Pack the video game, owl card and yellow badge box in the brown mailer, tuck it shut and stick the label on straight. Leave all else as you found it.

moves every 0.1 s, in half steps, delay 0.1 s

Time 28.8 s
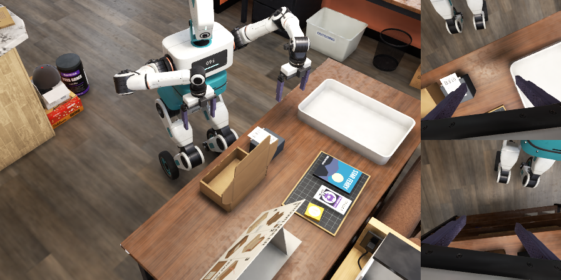C549 R489819553500600500584500554128e414764556 L591800576500600500584500554128e586750649

hold
R500496500 L500496500
R500488500e500488500 L500488500e500488500
R500476500e500476500 L500478500e500476500
R500466500e500466500 L500466500e500466500
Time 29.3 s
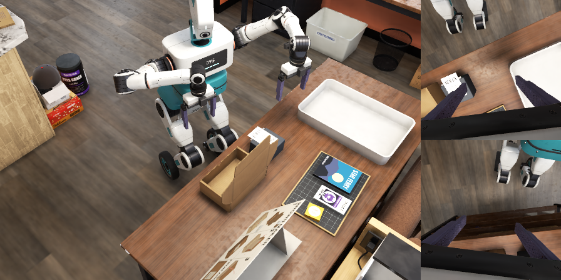C549 R489817553500600500584500554128e414763556 L591798576500600500584500554128e586749649

R500458500e500460500 L500458500e500460500
R500450500e502454500 L500450500e498456498
R500450500e502454500 L500450500e498456498
R500454500e500456500 L500454500e498456500
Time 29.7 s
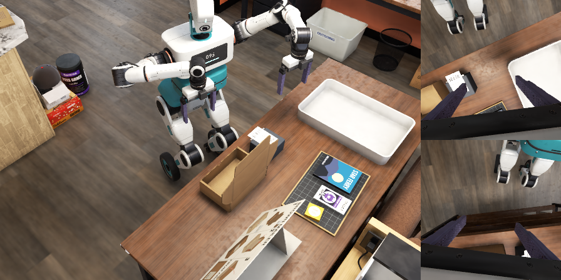C549 R489807553500600500584500554128e415754556 L591788576500600500584500554128e586740649

R500458500e500458500 L500458500e500458500
R500458500e500458500 L500458500e500458500
R500458500e500458500 L500458500e500458500
R500458500e500458500 L500458500e500458500
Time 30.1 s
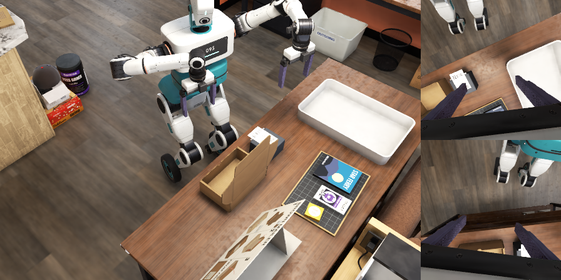C549 R489797553500600500584500554128e415742556 L591778576500600500584500554128e585729649

R500462500e500460500 L500460500e500458500
R500462500e500460500 L500460500e500460500
R500460500e500460500 L500460500e500460500
R500460500e500460500 L500460500e500460500
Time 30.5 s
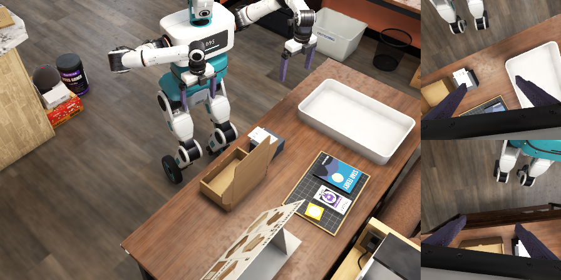C549 R489789553500600500584500554128e415736556 L591770576500600500584500554128e585722649

R500458500e500460500 L500460500e500460500
R500462500e500460500 L500462500e500460500
R500462500e500460500 L500462500e500460500
R500460500e500460500 L500460500e500460500
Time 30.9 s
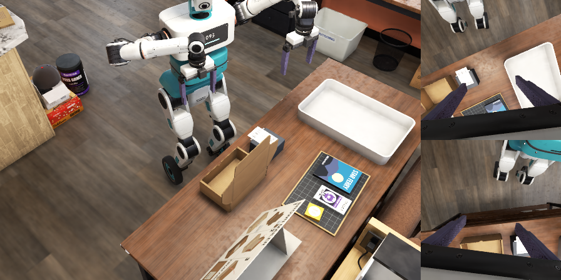C549 R489780553500600500584500554128e415727556 L591761576500600500584500554128e585713649

R500460500e500460500 L500462500e502460500
R500468500e498462498 L500468500e504460503
R500482500e498472498 L500480500e504470503
R500492500 L500492500e502486500
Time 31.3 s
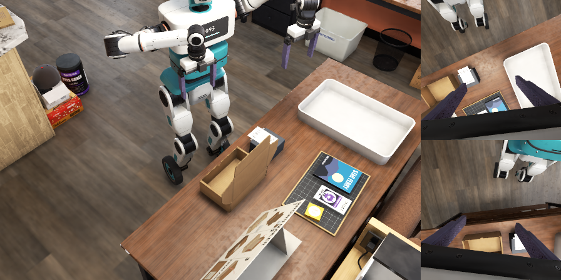C549 R489773553500600500584500554128e415718556 L591753576500600500584500554128e586704649

R500498500
hold
hold
hold
R502498498498508500464 L500500500498492498464
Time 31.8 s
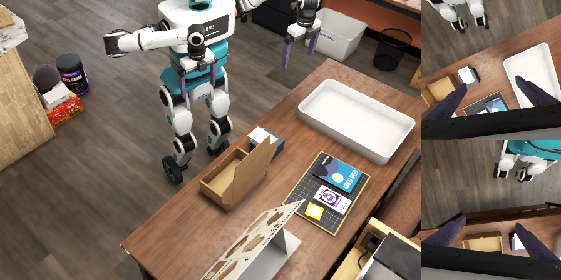C549 R489772553500600500584500554128e414717556 L591753576500600500584500554128e586703649

R503498494498520498500 L500502502498480498500
R505498491497536495500 L501504504495462495500
R508496485493552493500 L503508505493448493500
R512496484491568491500e497486510 L503510506489432492500
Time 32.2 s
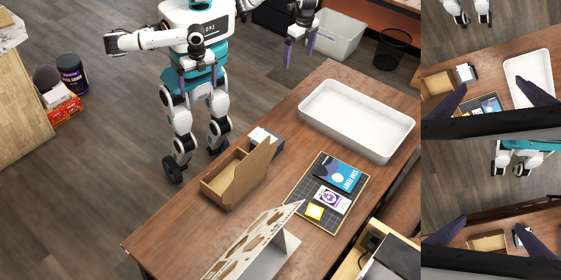C549 R489772552502600498592499540128e414716556 L591754577502600498575499566124e586701652

R513496482491578489500e496482514 L503510508487422492500e503486533
R515494478494582487500e496482514 L503510508483418492500e514496532
R515494478494582483500e496484512 L503510508480416495500e516498531
R515494478495582481500e494486511 L503512508478416497500e516500531
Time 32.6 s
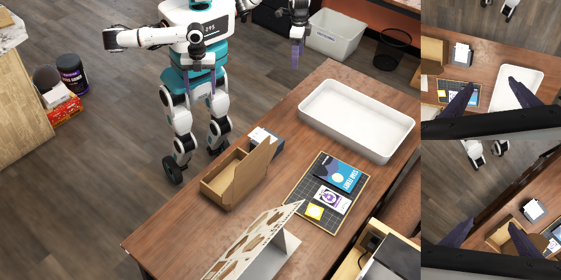C549 R493771547507599489597491477092e413712559 L592757579513599491521506598092e588699660

R513494478495582481500e497488510 L503512508478418499500e512498530
R513494478497582479500e497488510 L503510508475418503500e512502528
R515496478499582476500e496488512 L503510508473418504500e512500530
R515494478500582474500e494488511 L501512508471420508500e516506531
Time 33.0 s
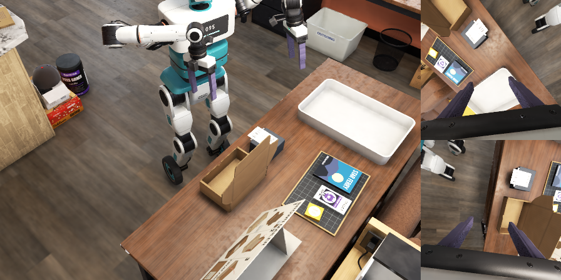C549 R495770543512598481569479431092e413710561 L592759580520597485467521592092e590699664

R513494480500582472500e496488512 L501512508468420510500e516506531
R513494478502580472500e496488512 L503512508468420512500e520512529
R513494478502578470500 L501512508466422515500e518510531
R515492478503578466500e495498503 L501512508465424519500e522516531
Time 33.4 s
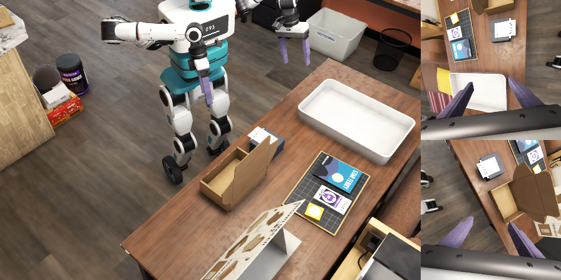C549 R498769538517595473512471405092e412707563 L593761582526594476421534550092e594700671

R515492478505578464500e495510493 L501512510465424521500e518514531
R515494478507576463500 L499512508464426525500e518516531
R513496478507574463500 L499512506464428527500e522522531
R511494481507566467500 L501510508468438526500
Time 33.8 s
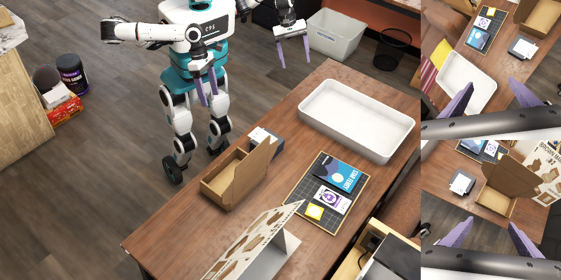C549 R502767533523591465450480416092e411707563 L593764584527590466404525490092e598703678

R510494485506554471500e498504498 L499510506474450525500
R508496489505538478500e497514490 L499506504481464518500
R503498492504522486500e499512492 L500504502488476510500
R503500496501510494500e501504496
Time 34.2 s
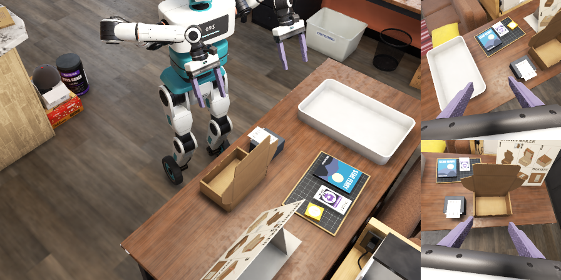C549 R504766530526587459418497443092e411708563 L593766585527587459413503451092e601706683

L500500502498498502500
hold
L500500500
B501500501
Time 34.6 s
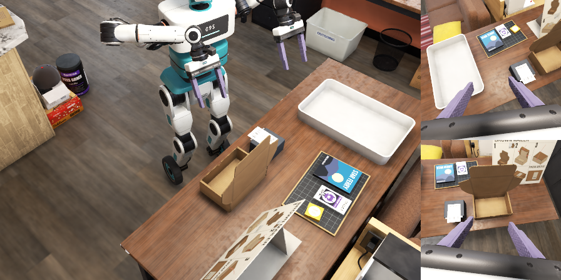C549 R504766529527587458416500446092e411709562 L593766585527586457416500446092e601706684

B507500507
B520500518
B534501532
B546502543
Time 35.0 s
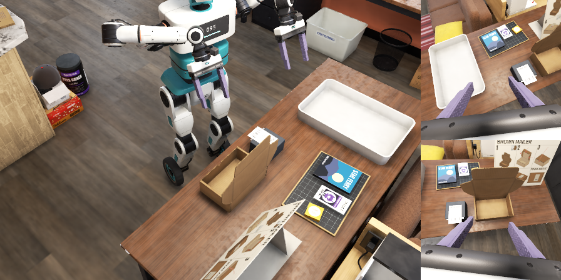C549 R509766527528586458417500444092e415709557 L596766586528586458417500444092e602706684

R506502497 L506504499 B554503550
B559503555
B560503556
B557502553
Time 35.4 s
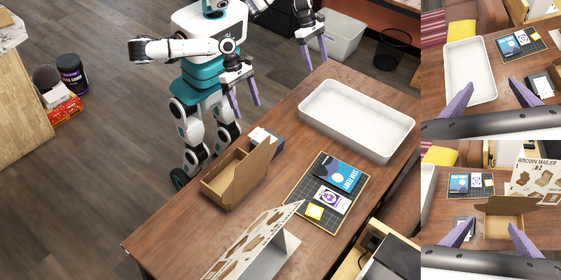C549 R548766513534587464428500431092e455708524 L624766585534586463427500431092e614707684

B550502547
B540502539
B528501527
R496498501 L496498501 B514500514
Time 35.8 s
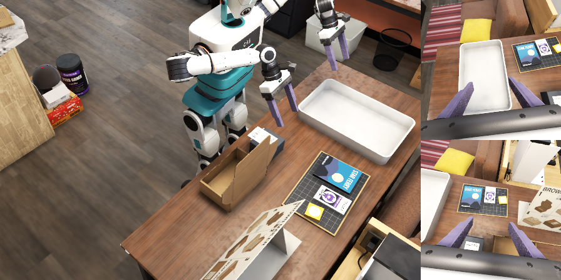C549 R577766506538587468437500423092e478708509 L644767588538587468436500423092e620707685

L494496499
L494496499
R496498501
hold
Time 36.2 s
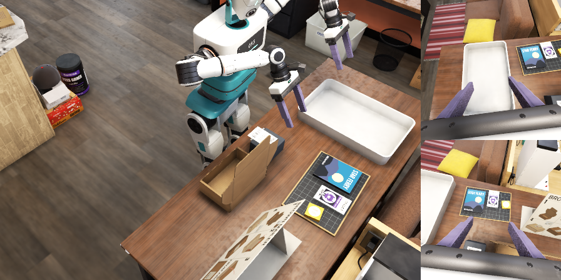C549 R582766506539587469439500421092e483709506 L646766589539586469438500421092e621706685

hold
hold
hold
R507512495
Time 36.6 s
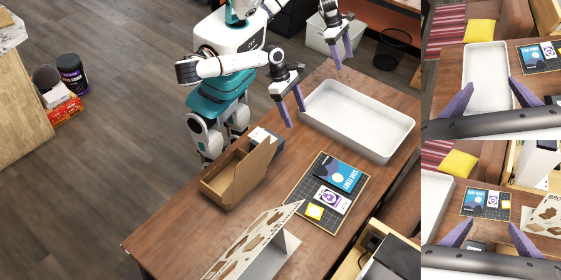C549 R582766506539587469439500421092e483709506 L647766589539587469438500421092e621706685

R516526486502500502500
R530548474
R542568461503500505500
R553588453505500505500
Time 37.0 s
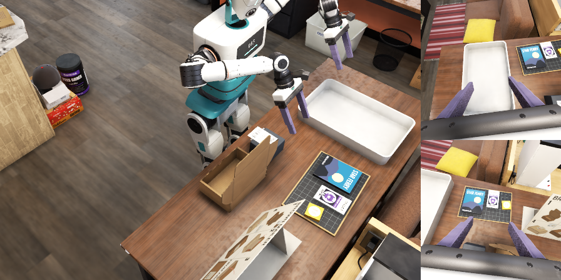C549 R587774502538588470439500421092e487710504 L647766589539587469438500421092e622706685

R562598448503500505500e568532487
R564604444503500505500e574538490
R564604444503500505500e578548491
R564604444503500505500e580558493
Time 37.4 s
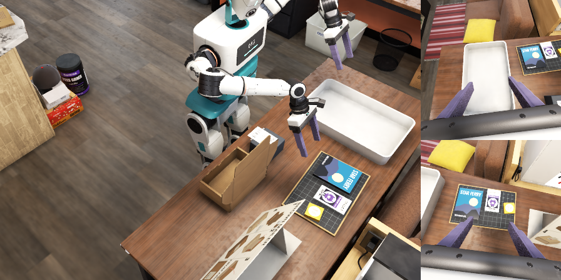C549 R602798489533591474438500421092e506720501 L647766589539586469438500421092e621706685

R566604445503498505500e581564499
R566602445504498503500
R564600444504500503500
R558592449504500503500
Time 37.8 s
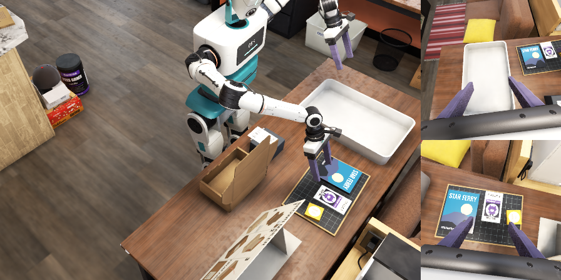C549 R615821477529593478439500421092e525737502 L647766588539587469438500421092e622706685

R551576457502500502500
R535554469500500502500
R523532483500500500500
R511514491
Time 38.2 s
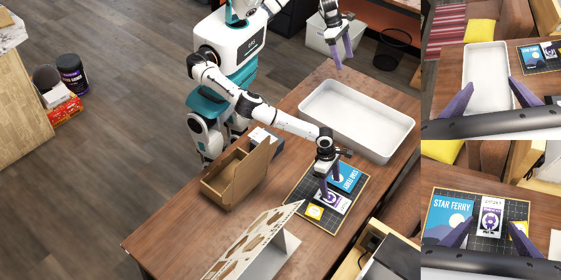C549 R623833470526594479439500421092e535749507 L647766588539587469438500421092e622706685

hold
hold
hold
hold
R500508498
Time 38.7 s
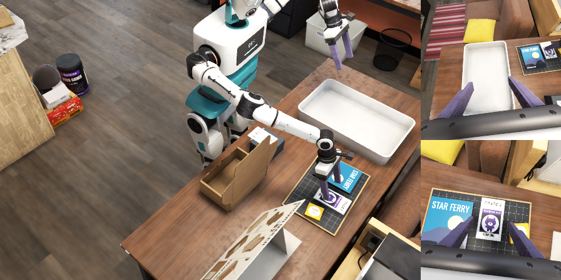C549 R624834470527594479439500421092e537751508 L647766588539587469438500421092e622706685

R500518500
R500532502
R498540502
R498542502
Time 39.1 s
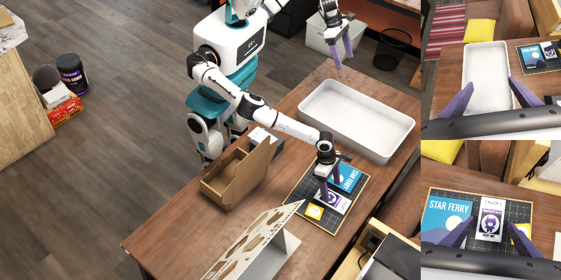C549 R624838470527594479439500421092e538754509 L647766588539587469438500421092e622706685

R498536500
R500526500
R500514500
R500506500
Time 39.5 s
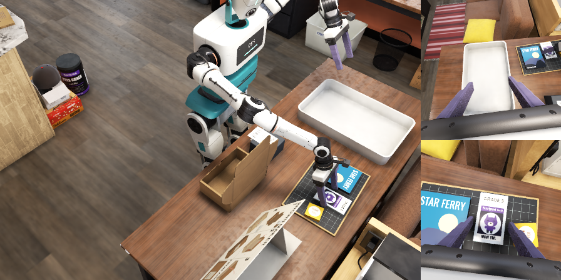C549 R623846470527594479439500421092e538758510 L647766588539587469438500421092e622706685

hold
hold
R500500500500500500494
hold
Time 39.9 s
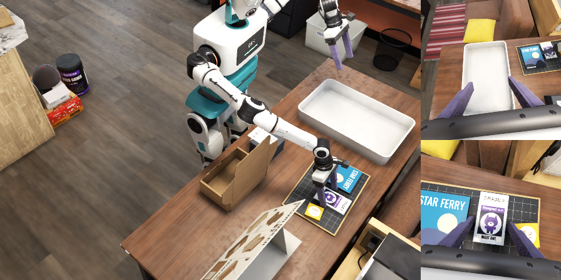C549 R623846470527594479439500421092e539759510 L647766588539587469438500421092e622706685

hold
R500500500500500500494
hold
R500500500500500500494
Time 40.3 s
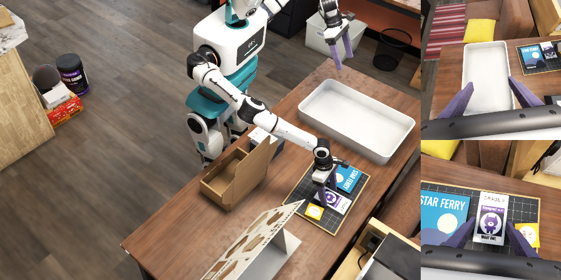C549 R623846470527594479439500421080e539759510 L647766588539587469438500421092e622706685

hold
R500498500500500500494
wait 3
R500492500
R500482500
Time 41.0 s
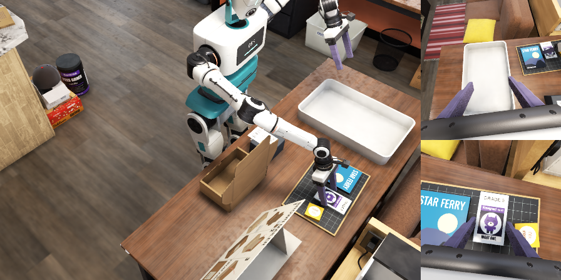C549 R623846470527594479439500421079e539759510 L647766588539587469438500421092e622706685

R503468506500502500500
R507460519500504500500
R518462545500510500500
R526472572500516500500
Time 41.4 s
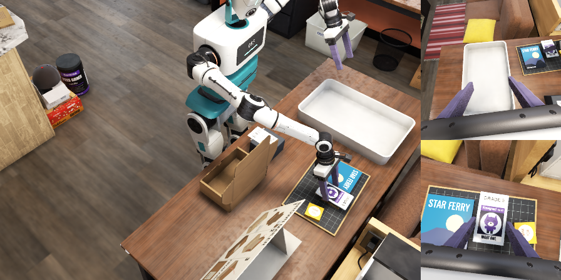C549 R624839472527594478437500422079e538754509 L647766588539587469438500421092e622706685

R537486596500522502500
R542494605500524502500
R539504596500522500500e553490556
R530512577500518500500
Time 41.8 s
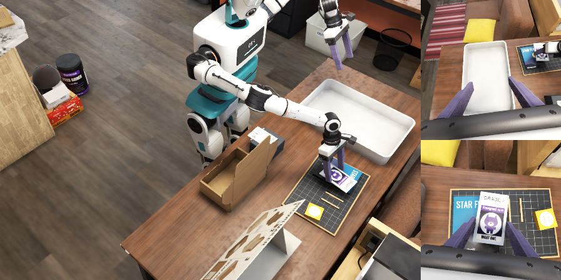C549 R633836493522594474425499434079e545749516 L647766589539587469438500421092e622706684

R518522547502512500500
R509528523
R503526506500502498500
R502516500498500498515
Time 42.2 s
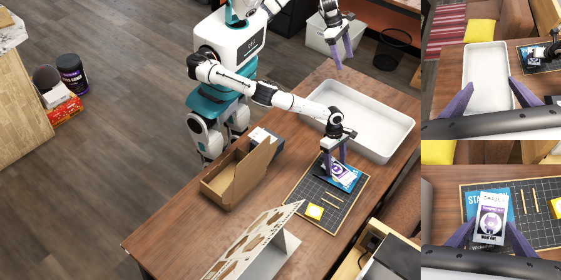C549 R636841502520594473420500439079e552751524 L647766588539587469438500421092e621707685

R500508502500500500500
hold
hold
hold
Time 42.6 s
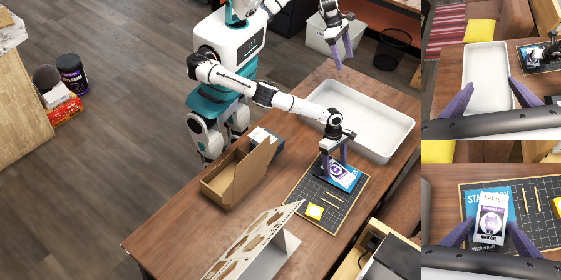C549 R636843502520594473420500440094e552752524 L647766588539587469438500421092e621707685

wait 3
R500492498
R497482495500498500494
R488474482500496500500
R477472464498492498500
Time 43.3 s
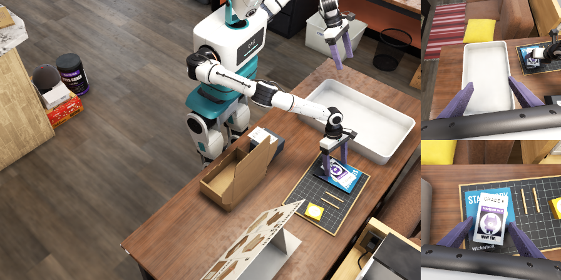C549 R636841502521594473421500439094e552751524 L647766588539587469438500421092e621707685

R464474440498486498494
R449482420498480498500
R439490403498476498496
R432496394498474498500
